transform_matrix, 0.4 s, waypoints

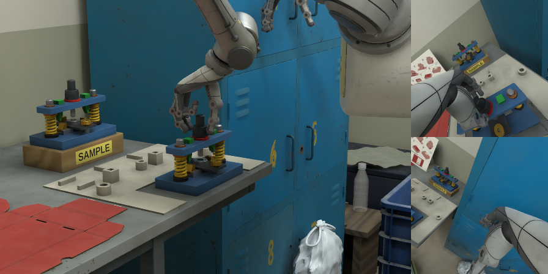R 288 -455 312, -11 12 -99, 94 -31 -14, 104, tips 9 -10 133, 25 112 135, 7 113 135, -11 113 131. L 438 -99 119, -2 -1 -100, -96 27 1, 42, tips 14 -21 134, 25 -80 135, 7 -80 135, -11 -43 71. Camera 89 1317 466, 22 -94 -25, -97 -23 -1
right matrix: 0.327 0.939 -0.106 0.288 0.942 -0.314 0.120 -0.455 0.080 -0.140 -0.987 0.312; gripper: 0.104; thumb: 0.009 -0.010 0.133; index: 0.025 0.112 0.135; middle: 0.007 0.113 0.135; ring: -0.011 0.113 0.131
left matrix: -0.267 -0.964 -0.016 0.438 -0.964 0.267 -0.015 -0.099 0.019 0.011 -1.000 0.119; gripper: 0.042; thumb: 0.014 -0.021 0.134; index: 0.025 -0.080 0.135; middle: 0.007 -0.080 0.135; ring: -0.011 -0.043 0.071

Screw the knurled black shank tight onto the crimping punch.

right matrix: 0.327 0.939 -0.105 0.288 0.941 -0.314 0.122 -0.456 0.082 -0.139 -0.987 0.312
left matrix: 0.208 -0.978 0.001 0.435 -0.978 -0.208 0.006 -0.099 -0.006 -0.003 -1.000 0.119; thumb: 0.013 -0.022 0.134; ring: -0.011 -0.044 0.071
